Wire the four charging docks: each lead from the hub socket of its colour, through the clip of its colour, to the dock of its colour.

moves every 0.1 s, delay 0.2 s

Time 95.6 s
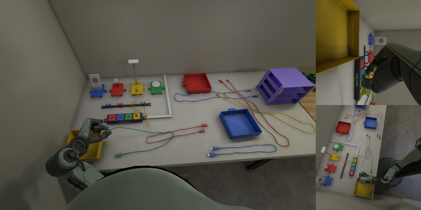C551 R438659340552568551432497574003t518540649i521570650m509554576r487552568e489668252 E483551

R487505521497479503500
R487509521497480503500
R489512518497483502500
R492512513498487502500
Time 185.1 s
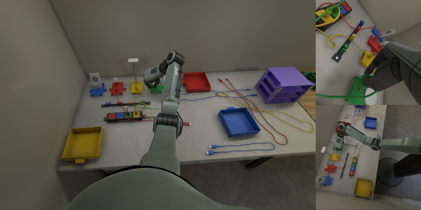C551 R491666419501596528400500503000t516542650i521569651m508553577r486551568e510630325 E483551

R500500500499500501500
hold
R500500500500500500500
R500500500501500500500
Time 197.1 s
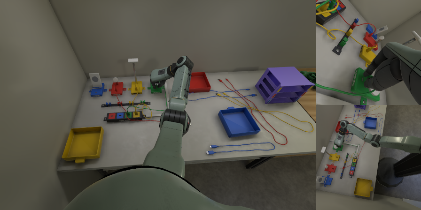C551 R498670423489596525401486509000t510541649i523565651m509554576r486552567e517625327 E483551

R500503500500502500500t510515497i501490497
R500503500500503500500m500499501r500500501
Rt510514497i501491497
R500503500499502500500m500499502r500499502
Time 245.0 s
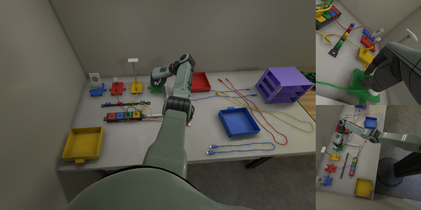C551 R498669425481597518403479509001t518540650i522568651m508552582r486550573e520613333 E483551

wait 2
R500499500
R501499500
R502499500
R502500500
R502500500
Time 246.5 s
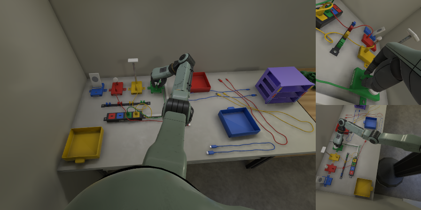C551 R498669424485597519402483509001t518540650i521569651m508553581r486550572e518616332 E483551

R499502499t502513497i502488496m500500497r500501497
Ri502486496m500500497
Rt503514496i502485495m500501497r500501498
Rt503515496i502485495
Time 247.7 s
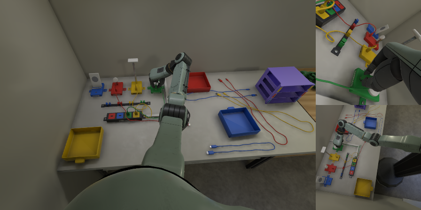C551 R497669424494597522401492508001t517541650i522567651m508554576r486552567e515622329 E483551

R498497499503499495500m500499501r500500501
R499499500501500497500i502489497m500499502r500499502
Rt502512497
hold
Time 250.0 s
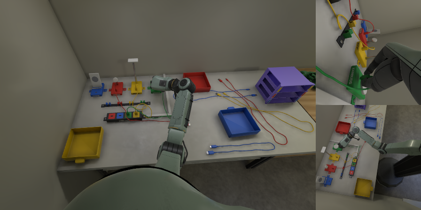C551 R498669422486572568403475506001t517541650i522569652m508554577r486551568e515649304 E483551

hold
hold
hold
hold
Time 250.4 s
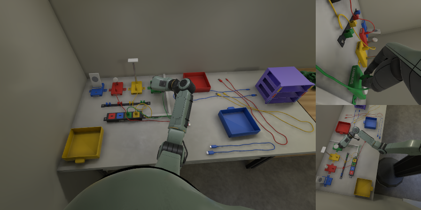C551 R498670422486572568403475506001t517541650i522568652m508553578r486551569e515649304 E483551

R500501500
R500501499
R501501499
R502501499
hold
R501501499
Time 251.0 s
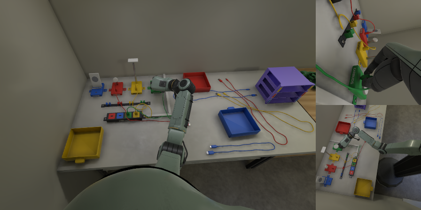C551 R499670422486572568403475506001t517541650i522569652m508553578r486551569e515649303 E483551

R502501499
hold
R501501500t503513497i502487496
R499501502496501498500t503514496i502485495m500501499
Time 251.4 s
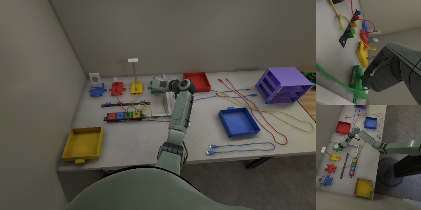C551 R499670421485572568403475506001t518541650i522569652m508553578r486551569e515649303 E483551

R498501504491501497500t503515496i502484495m500501498r500501499
R498501506489497496500t503514496i502485495
R498501505489492496500t503511498i502488497
R498501505489494496500t503512497i502487496
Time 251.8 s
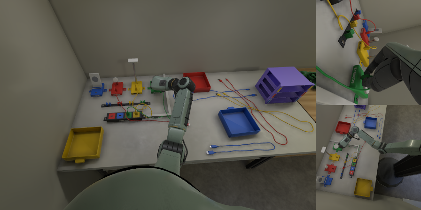C551 R499670422488578562403479508001t517542649i521569652m508554577r486551569e515645309 E483551

R498501505489498496500t503514496i502485495
R498502503493501498500t503515496i502484495
R498503501t504517495i503482494r500500499
R499503500500501500500t504518495i503481494m500500499
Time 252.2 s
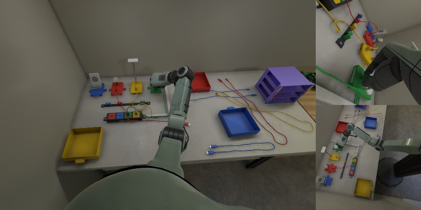C551 R498670423489587548401485504001t517541650i521568652m508554577r486552568e516637317 E483551

hold
hold
R498503500
hold
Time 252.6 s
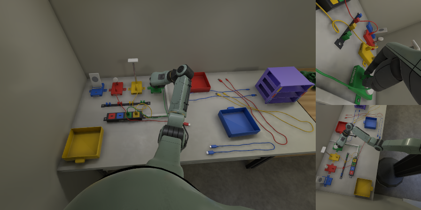C551 R498670423490587548401485506000t516542650i521568652m508554576r486552567e516638317 E483551

R499503499
R499504499
R498504500500501500500
R498504501499502500500
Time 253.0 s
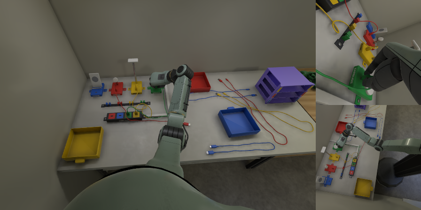C551 R498670423490587548401485506000t516542650i521568652m508554576r486552567e515638316 E483551

R498504501499503500500
R498504500500503500500
R498505499500501500500
R499505499500497500500
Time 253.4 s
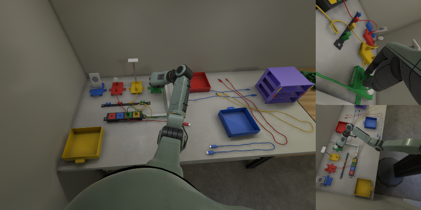C551 R498670423492587548401486509000t515542649i521568652m508554576r486552567e515639315 E483551

R500505499500495501500
hold
R500505500499501500500
R500505501499504500500
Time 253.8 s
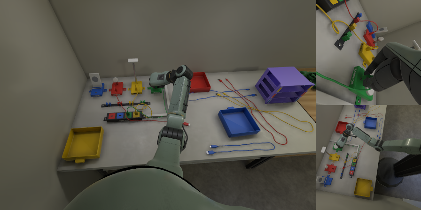C551 R498670423490587548401485506000t514542649i521568652m508554576r486552567e515639316 E483551

R499505501500505500500
R499505501500504500500
R499505501500501500500
R499506500499498500500
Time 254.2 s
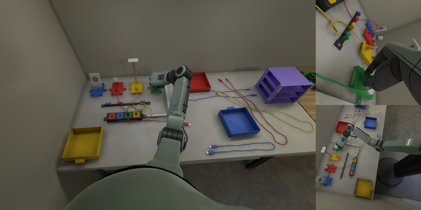C551 R498670423492587548402485511000t514542649i521568652m508554576r486552567e515640315 E483551

R500506500499497500500
hold
hold
R499505500500502500500
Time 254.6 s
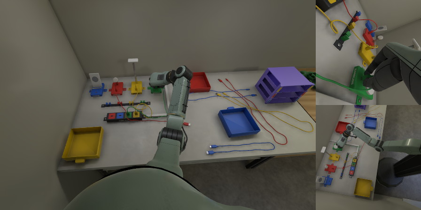C551 R498671423491587548402485509000t514542649i521568652m508554576r486552567e515639316 E483551

R499504499500504500500
R499504499499506500500
R499504499499506500500
R499504498500505500500
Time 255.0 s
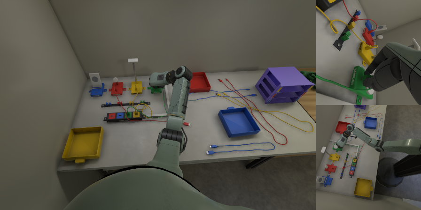C551 R498670423493587548402485513000t514542649i521568652m508554576r486552567e514641313 E483551

hold
R500505500500499500500
hold
R500505500499501500500
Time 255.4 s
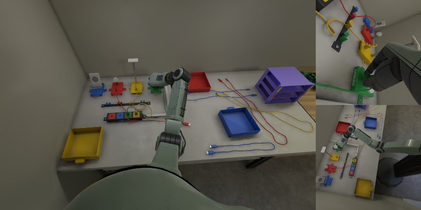C551 R498671422496587549403485518000t514542649i521568652m508554576r486552567e513643312 E483551

R500505501499503500500
hold
R501506499500498500500
R501506499500495500500
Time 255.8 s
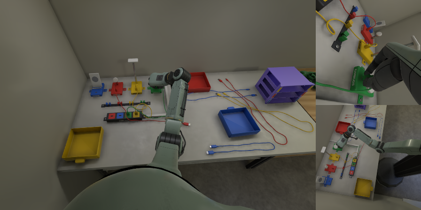C551 R498671423497587549403485520000t514542649i521568652m508554576r486552567e513643312 E483551

R501506499499496500500
R500506500499500500500
R499506501499502500500
R500506501499502500500
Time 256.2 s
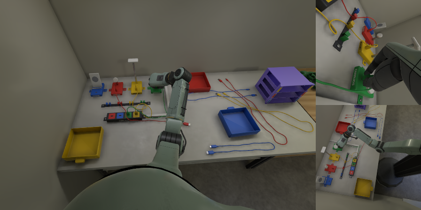C551 R498671422495587549402485515000t514542649i521569652m508554576r486552567e514642312 E483551

hold
R500506500
hold
hold
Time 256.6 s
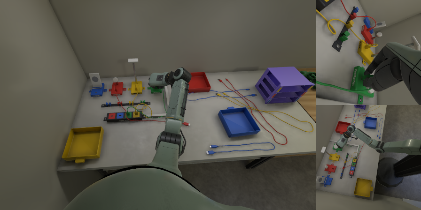C551 R498671423496587549403485518000t514543649i521569652m508554576r486552567e513643312 E483551

R500505501494500500500
R501505502489501500500
R501505503488501500500
R501505503487500501500
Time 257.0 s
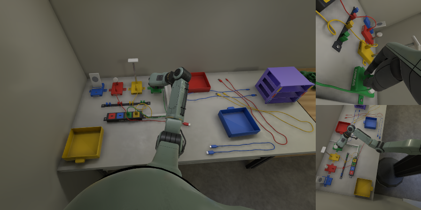C551 R498671423496590544403486519000t514543649i521569652m508554576r486552567e514640316 E483551

R501505502487500501500
R501505502488501500500
R501506501492501500500
R501506499496500500500
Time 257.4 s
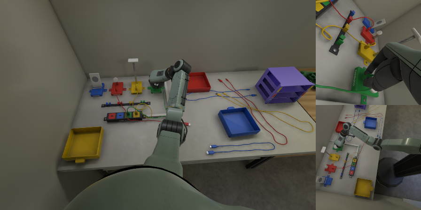C551 R498671423495596528403489522000t514543649i521569652m508554576r486552567e515630324 E483551

hold
hold
R500507499499501499500t507520494i504477492
R500507498499502499500t508527490i506470488
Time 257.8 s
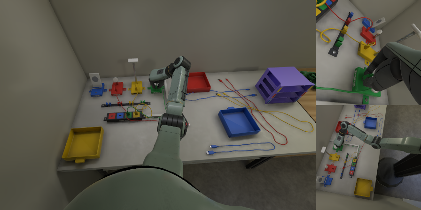C551 R498671423495597523403490522000t514543649i521569652m508554576r486552567e515629325 E483551

R500508498499502500500t508528490i506469488
R501509499499502500500
R501510498499502500500i506469487
R501511498499502500500
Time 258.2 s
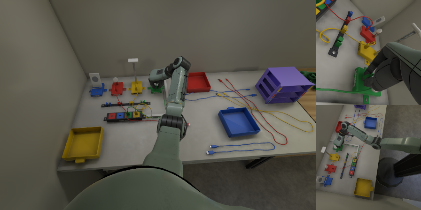C551 R498671423496597523404490525000t513544649i521569652m508554576r486552567e514630324 E483551

R501512499499503500500
R501512499
R502513499
R502514499
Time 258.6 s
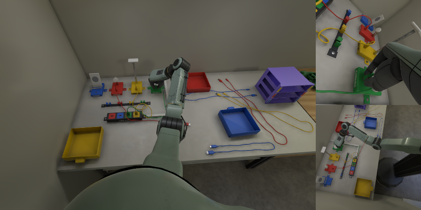C551 R498671423497597524405490528000t511545648i521569652m508554576r486552567e514632323 E483551

hold
R501512499
hold
hold
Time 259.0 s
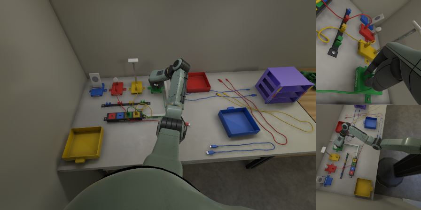C551 R498672423497597524405490528000t511544648i521569652m508554576r486552567e514632323 E483551

R501508499t510524492i505472489m500500501r500500501
R500504500498499499500t509511497i502487495m500499506r500498505
R500502500499490499500t509496499i500503498m499501509r500497509
R501500500499482500500t508491500i498513500m499499511r500500508
R500495499499487500500t508490500i499510498m500498506r500499507
R500489498500495500500t505491501m500499505
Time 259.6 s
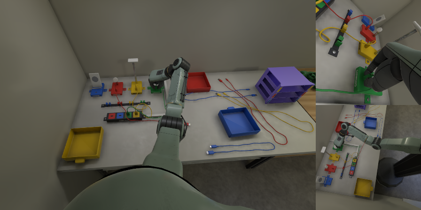C551 R498672423495597523402491518002t515542648i521571651m508554583r487549574e515626327 E483551

R500482496502498499500t502494500i500501499
R500475495503497498500i500499500r500500501
R500471493505493496500t499501500r500500501
R501468491508489495500t498503500
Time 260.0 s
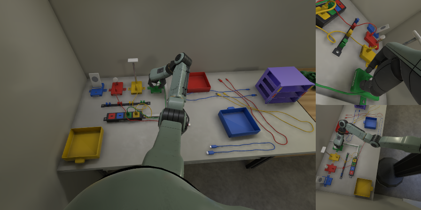C551 R498666422494597524401492509015t521532648i521579650m508553589r487548579e516625327 E483551

R501472492507490495500
R501479494505493496500
R501489497502496498500
hold
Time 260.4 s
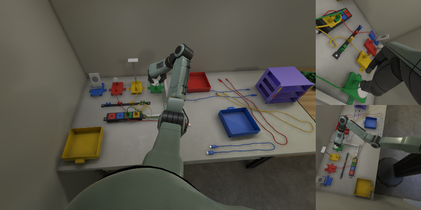C551 R499653419497594533400499495012t520534648i521578650m508553589r487549580e515626327 E483551

hold
R500500501500500500500
R500500499
R501504493501500500500
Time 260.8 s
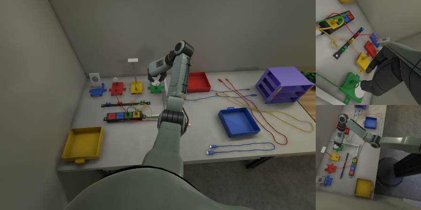C551 R499651418497594534400500493012t520535648i521578650m508553589r487549580e515625327 E483551

R504509485503501501500
R508514475504502501500
R510517466505503501500
R511519463506503502500
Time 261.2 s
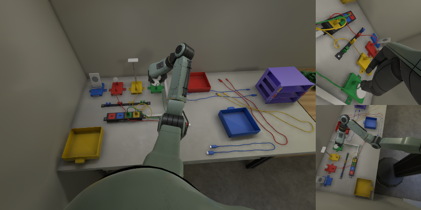C551 R500654413497593537400499494012t520535648i521578650m508553589r487549580e516634320 E483551

R510520463505502502500
R510520463505503501500
R510519465505503501500
R508515473504502501500
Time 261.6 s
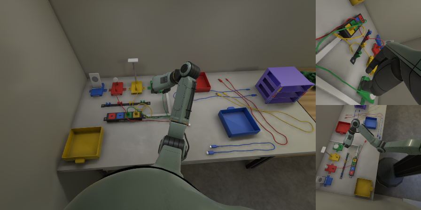C551 R505662398497589545400498498012t520535648i521578650m508553589r487549580e516650301 E483551

R506511482502501501500
R503506491
R501502498500500500500
hold
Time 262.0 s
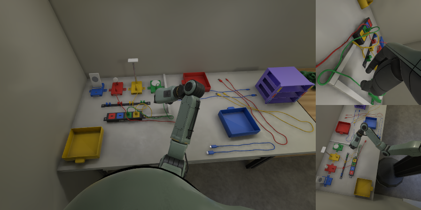C551 R508668387497586550400496501012t520535648i521578650m508553589r487549580e515657291 E483551

hold
R501507501500499500500
R502515503500498500500
R502519504499498500500
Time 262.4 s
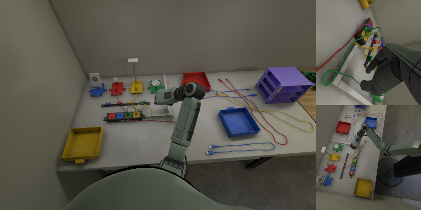C551 R509668387497586551400496501012t520535648i521578650m508553589r487549580e515657291 E483551

R501517504
R500512502500499499500
R500508500
hold
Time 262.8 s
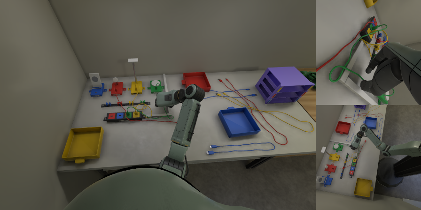C551 R509676389496587550400496498011t519535648i521578650m508553589r487549580e515657290 E483551

Rt501497501
R501501501t501496501
hold
R501500500t500497501
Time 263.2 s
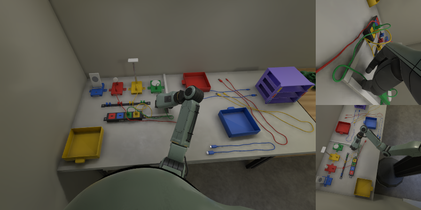C551 R509677389496587550400497498009t519537648i521578650m508553589r487549580e515657290 E483551

Rt500502501i500497501
hold
Rt500503500i500495500
Rt500504500i501493500
Rt500504500i501493500
